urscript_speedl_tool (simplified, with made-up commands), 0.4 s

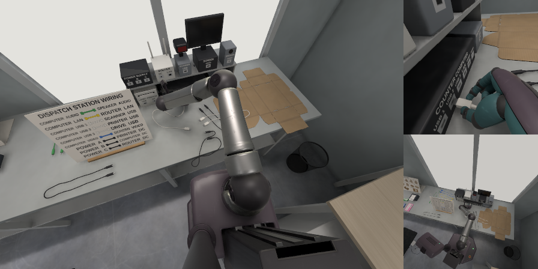R -129 713 673, -20 75 63, 95 0 30, 5, tips 17 33 124, 16 60 125, 7 45 62, -10 43 55, -22 42 50. Base. Head -6 61. Camera 753, 0 87 49, 100 0 0

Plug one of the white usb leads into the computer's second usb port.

speedl(in_tool([0.005, 0.000, 0.004, -0.05, 0.00, 0.05]), a=5)
rq_move(255)
set_thumb([0.000, 0.003, 0.000])
set_index([0.000, 0.000, 0.000])
set_middle([0.000, 0.000, 0.000])
set_ring([0.000, 0.000, 0.000])
set_little([0.000, 0.000, 0.000])
set_base([0.000, 0.000, 0.000])
set_head([0.00, 0.00])
